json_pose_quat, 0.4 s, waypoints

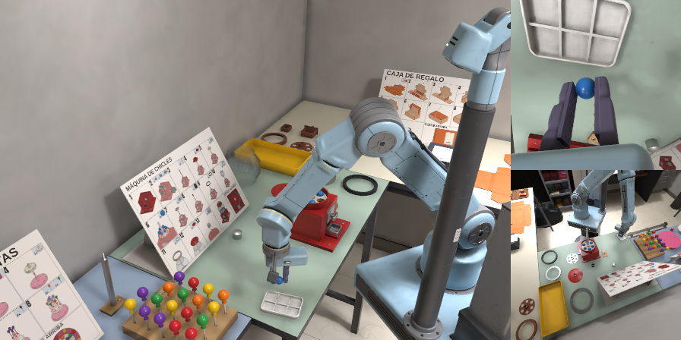R 203 444 62, -3 1 -100, 30 95 0, 20. Base. Camera -616 843 918, 80 -33 -50, -38 -92 0
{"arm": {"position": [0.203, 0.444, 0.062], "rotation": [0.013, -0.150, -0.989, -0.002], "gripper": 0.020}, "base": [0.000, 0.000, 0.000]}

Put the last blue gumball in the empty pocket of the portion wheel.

{"arm": {"position": [0.233, 0.358, 0.105], "rotation": [0.034, -0.360, -0.932, -0.012], "gripper": 0.018}}
